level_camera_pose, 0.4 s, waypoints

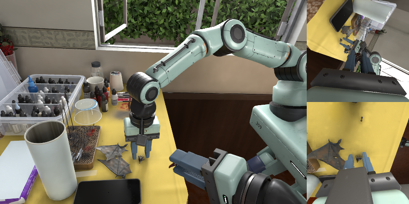R -11 439 415, 0 100 0, 98 0 22, 29. L 72 294 258, -65 32 69, -35 -93 10, 21. Camera 459, 3 52 85, 100 -7 0
R497610354500600500598500522029 L518574314435532569465407510021

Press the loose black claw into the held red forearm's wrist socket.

R497612354500600500598500522029 L518574314435532568465407510001
